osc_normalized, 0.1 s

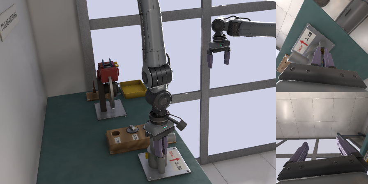R 391 30 180, 0 0 -100, 0 100 0, 94. L -77 604 95, -1 0 -100, -31 95 0, 12. Base. Camera -894 980 715, 86 -32 -40, -38 -92 -7

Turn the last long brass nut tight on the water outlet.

[0.000, 0.000, 0.000, 0.000, 0.000, 0.000, -1.00, -0.001, 0.003, -0.001, 0.000, 0.000, -0.343, 0.99, 0.000, 0.000, 0.000]
